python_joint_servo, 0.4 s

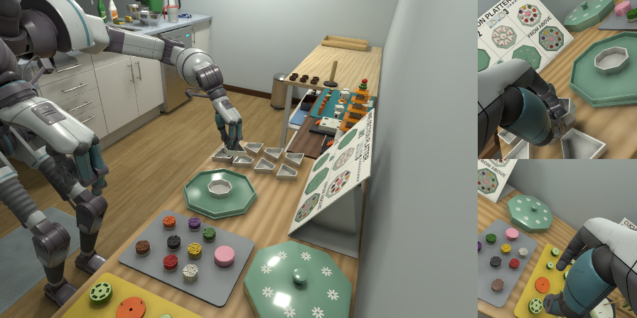R joints 103 68 -58 130 -116 86 -123, 636 -274 284, 0 0 -100, 100 0 0, 28, tips 21 25 153, 22 91 155, 9 54 93. L joints 65 69 -43 119 55 -52 26, 683 305 82, 10 -5 -99, -92 37 -11, 0, tips 22 -49 153, 33 -67 154, 11 -66 154. Torso joints 402. Base. Camera 1072 -576 647, -31 78 -55, 92 39 5
right.servo_j([1.790, 1.193, -1.014, 2.264, -2.031, 1.508, -2.150])
right.gripper.move(0.028)
right.move_thumb(0.021, 0.025, 0.153)
right.move_index(0.022, 0.091, 0.155)
right.move_middle(0.009, 0.054, 0.093)
left.servo_j([1.131, 1.207, -0.757, 2.082, 0.960, -0.908, 0.458])
left.gripper.move(0.000)
left.move_thumb(0.022, -0.049, 0.153)
left.move_index(0.033, -0.067, 0.154)
left.move_middle(0.011, -0.066, 0.154)
torso.move(0.402)
base.move(0.000, 0.000, 0.000)

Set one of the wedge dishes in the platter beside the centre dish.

right.servo_j([1.791, 1.194, -1.013, 2.265, -2.030, 1.508, -2.150])
right.move_thumb(0.021, 0.024, 0.153)
right.move_index(0.021, 0.091, 0.155)
right.move_middle(0.008, 0.055, 0.093)
left.servo_j([1.169, 0.872, -0.786, 2.155, 0.406, -1.460, 1.039])
left.move_thumb(0.025, -0.075, 0.141)
left.move_index(0.031, -0.056, 0.149)
left.move_middle(0.008, -0.053, 0.148)
